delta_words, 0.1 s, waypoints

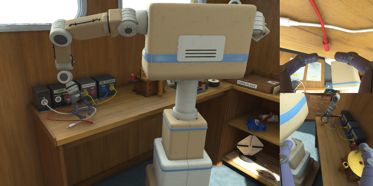R 312 111 1329, -82 44 -36, -44 -11 89, 126, tips 0 -74 146, 0 74 147. L -265 526 1045, 48 86 -19, 37 0 93, 27, tips 0 22 130, 0 -21 130. Base. Camera 562, 1 35 94, 100 -2 0

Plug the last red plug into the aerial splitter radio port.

R away 1 L up 1 tipaway 0t500500500i500500500 B500500500
